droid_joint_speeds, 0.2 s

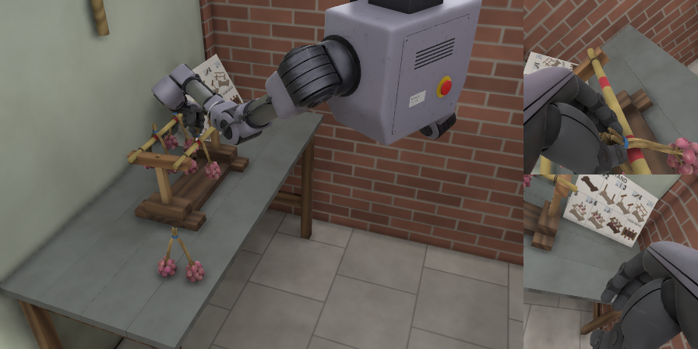R joints 5 20 121 21 -88 7, 480 -330 360, -1 2 -100, 100 9 -1, 30, tips 15 24 124, 22 69 125, 5 69 125, -13 70 122, -33 70 110. L joints 46 -2 55 31 -80 -59, 666 148 302, 2 -3 -100, -50 87 -3, 9, tips 15 -35 124, 22 -60 125, 5 -57 125, -11 -54 122, -30 -55 110. Torso joints 636. Base. Camera -647 854 1121, 67 -49 -56, -61 -79 -3

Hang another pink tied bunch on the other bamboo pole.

[0.00, 0.00, 0.00, 0.00, 0.00, 0.00, 0.69, 0.000, 0.000, 0.000, 0.000, 0.000, 0.000, 0.000, 0.000, 0.000, 0.000, 0.000, 0.000, 0.000, 0.000, 0.000, -0.01, 0.01, -0.01, 0.01, 0.01, -0.01, 1.00, 0.000, 0.000, 0.000, 0.000, 0.000, 0.000, 0.000, 0.000, 0.000, 0.000, 0.000, 0.000, 0.000, 0.000, 0.000, 0.000, 0.000, 0.000, 0.00]
